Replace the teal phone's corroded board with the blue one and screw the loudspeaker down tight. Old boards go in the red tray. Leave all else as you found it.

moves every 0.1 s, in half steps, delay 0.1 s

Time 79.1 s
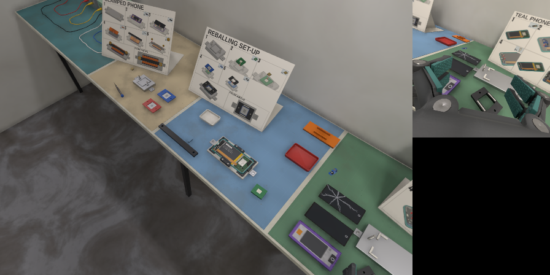C554 R609688270541527587590502457112e593601123

hold
R500494500
R500480500e500480500
R499464501e501462501
R497454503e501454501
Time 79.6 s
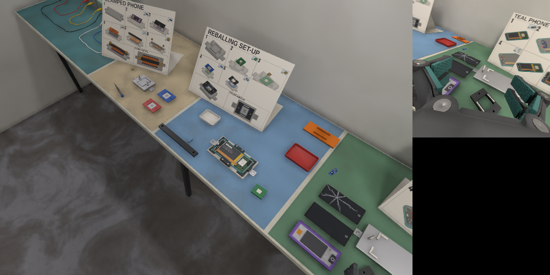C554 R609684270541527587590502457112e593596123

R499458501e500458500
R500464500e501464501
R500480500e501478501
hold
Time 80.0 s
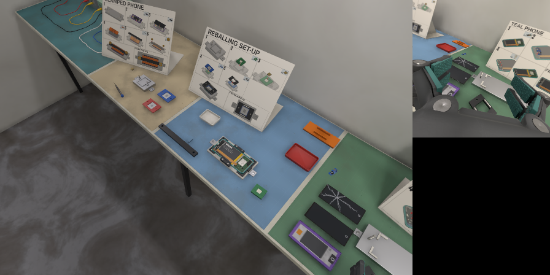C554 R609676270541527587590502457112e593590123

hold
hold
hold
hold
B500500497
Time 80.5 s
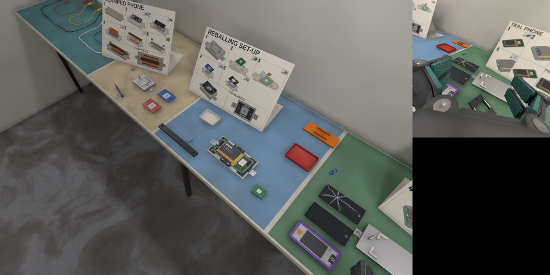C554 R609676270541527587590502457112e593589123

B500500491
B500500484
B500500476
R500500497 B500500468
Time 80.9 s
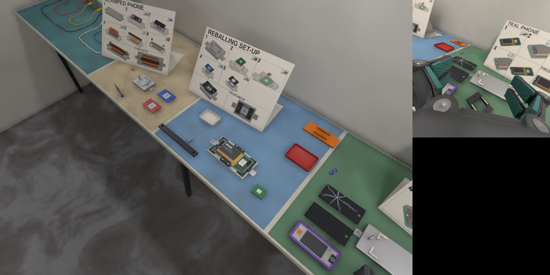C554 R611677264544527586589502454112e589589116

B500500460
B500500453
B500500447
R500498500 B500500440
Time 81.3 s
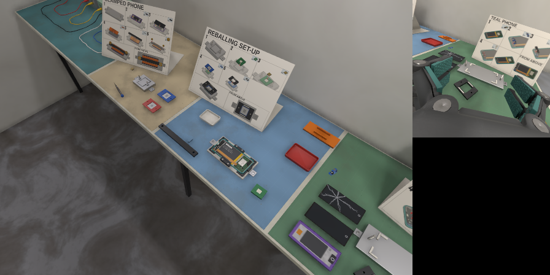C554 R618677240554527579582502443112e576589095

R499498499 B500500435
B500500431
B500500427
B500500423
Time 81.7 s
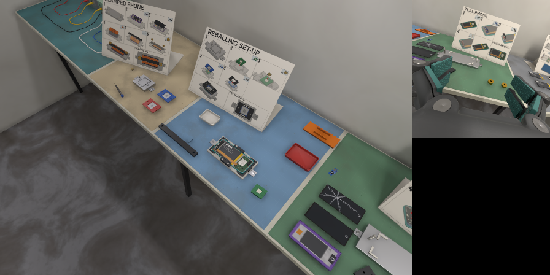C554 R622677203569527567569502428112e550589068

R499498499 B500500420
B500500418
B500500417
B500500417
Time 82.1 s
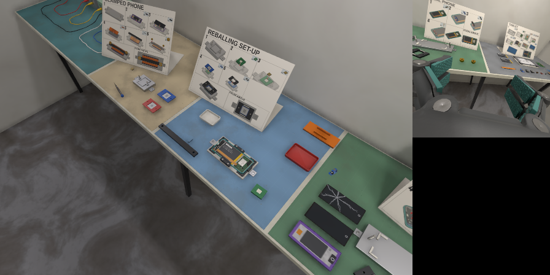C554 R617677163582527551553502415112e523589049

B500500417
B500500418
B500500420
B500500423
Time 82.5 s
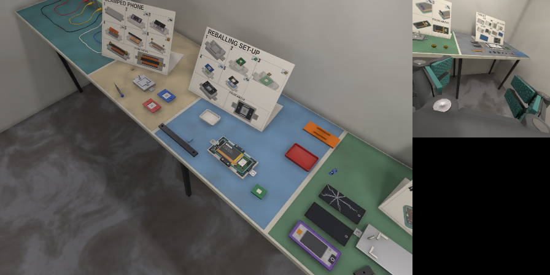C554 R599677114593527526527502404112e472590030

B500500426
B500500430
B500500436
R503500503 B500500441
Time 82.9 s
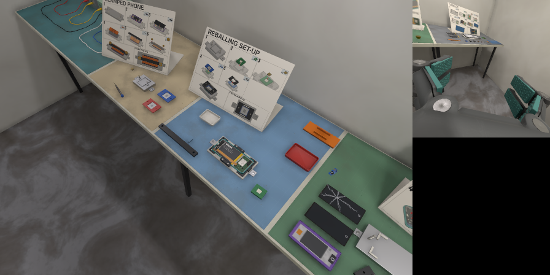C554 R576676081596527506505502400112e435590026

B500500446
B500500453
B500500460
R503500503 B500500467
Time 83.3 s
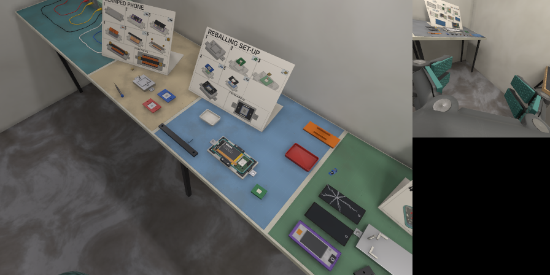C554 R558677062596527492491502400112e414589027

B500500475
B500500483
R503498503 B500500491
B498500497
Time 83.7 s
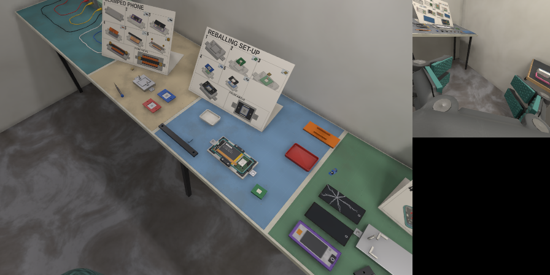C554 R546677053595527484483502401112e400589030

B491500500
B482500501
R496496504 B472500501
B463500501
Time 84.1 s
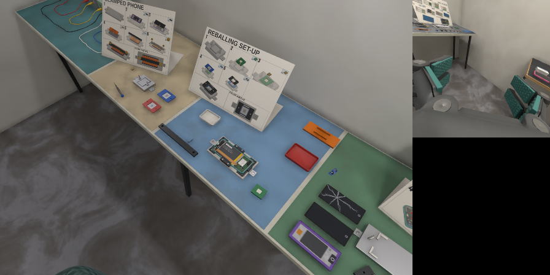C554 R542677056595527484483502402112e394589034

B455500501
B448500500
B442500500
B437500500
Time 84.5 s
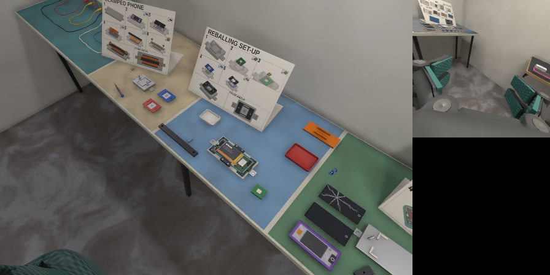C554 R525677068595527484483502402112e377589047

B433500500
B431500500
B431500501
B432500501
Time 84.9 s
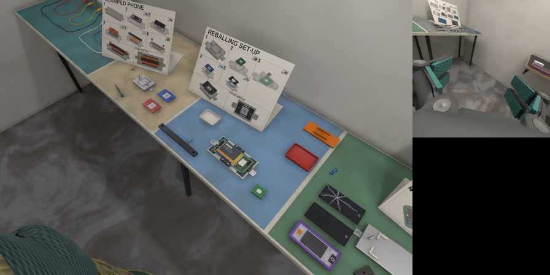C554 R501676085595527484483502402112e353589064

B435500500
B439500500
B443500500
B450500500
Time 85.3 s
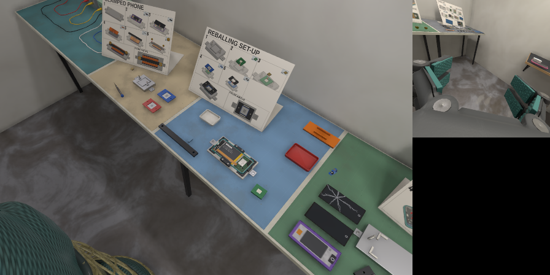C554 R479676101595527484483502402112e331589079

B458500500
B467500500
B476500500
B485500500
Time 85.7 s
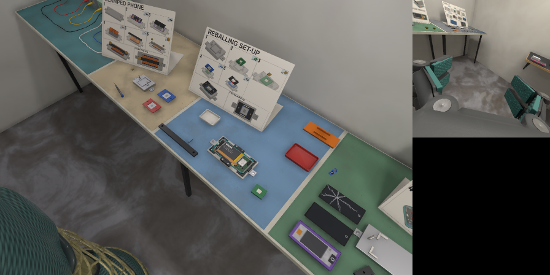C554 R465676111595527484483502402112e319589088

hold
B500500504
B501500510
B500500517
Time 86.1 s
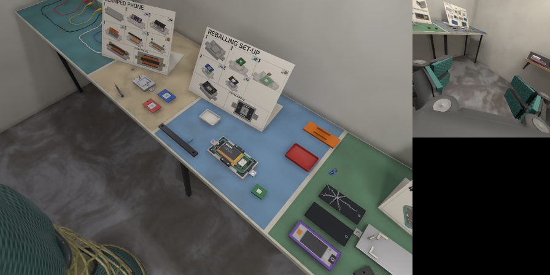C554 R464676113595527485484502401112e320589088

B500500523
R503500503 B501500529
B501500535
B500500540
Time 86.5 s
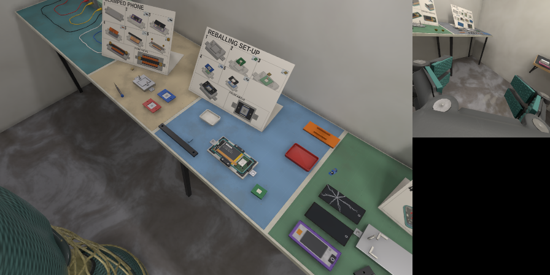C554 R476676122596527492491502400112e335589086

R500498503 B500500546
B500500552
B500500556
B500500561
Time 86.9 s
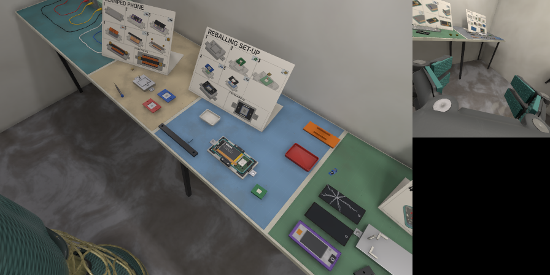C554 R495676141596527506506502400112e362589086

B500500565
R500500503 B500500569
B500500573
R500500503 B500500576
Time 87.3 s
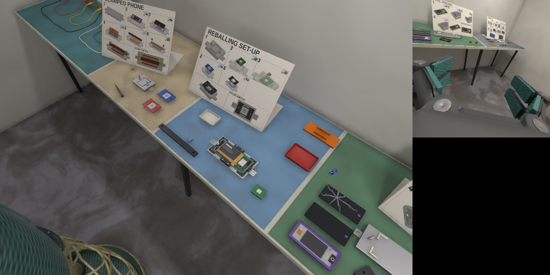C554 R513676168594527522523502403112e389589089

R500498503 B500500579
B500500581
B500500583
B500500584
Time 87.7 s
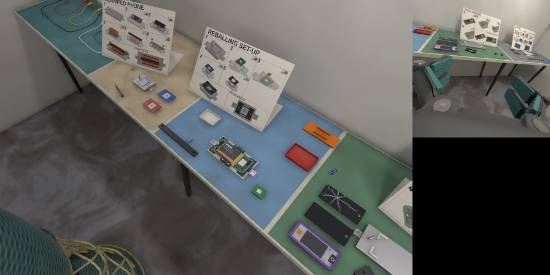C554 R532676214584527546548502412112e439589108

B500500585
B500500586
B500500585
B500500584
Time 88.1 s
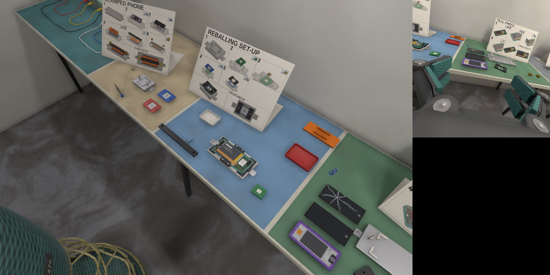C554 R539676262570527567569502427112e475589135

B500500584
R499500501 B500500582
B500500580
B500500578
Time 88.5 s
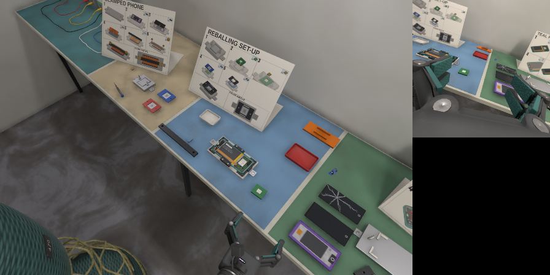C554 R532677309551527582585502447112e503589170

B500500575
B500500571
B500500568
R499498499 B500500564
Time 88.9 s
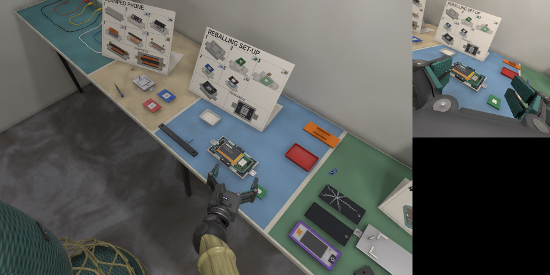C554 R517677348531527591594502467112e519589205

B500500559
B500500554
B500500549
R501500499 B500500544
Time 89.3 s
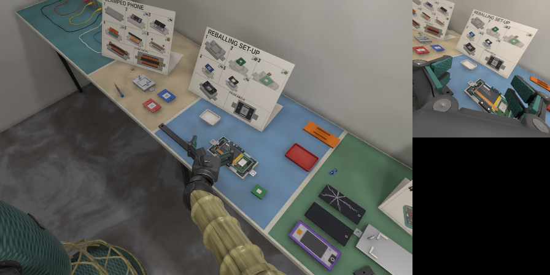C554 R500676375515527595599502484112e526589233

B500500539
B500500533
R499498499 B500500527
B500500520
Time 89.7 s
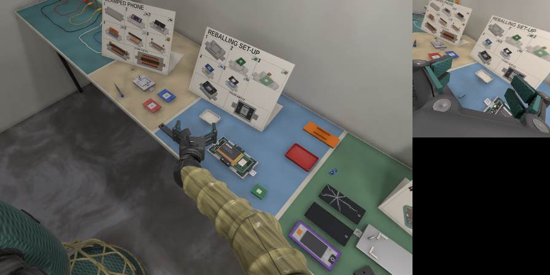C554 R487677391504527596600502495112e528589251

B500500514
R501500499 B500500508
R501500499
hold
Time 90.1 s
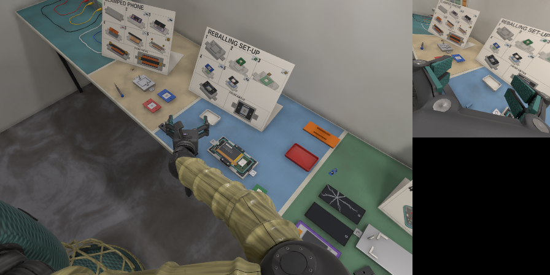C554 R482677395501527596600502499112e528589256

R499498499
hold
hold
R499506513492494479496
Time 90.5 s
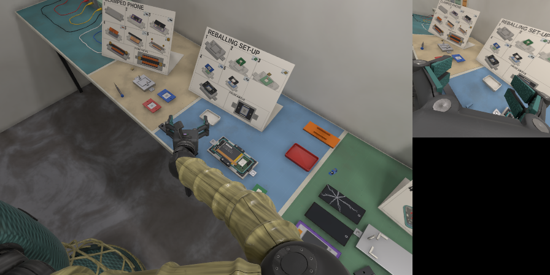C554 R482676395501527596600502499112e528589255

R500514527484486458488
R496520543476478440500e447418587
R493526548473472429493e447432590
R493526548472466428500e443436591
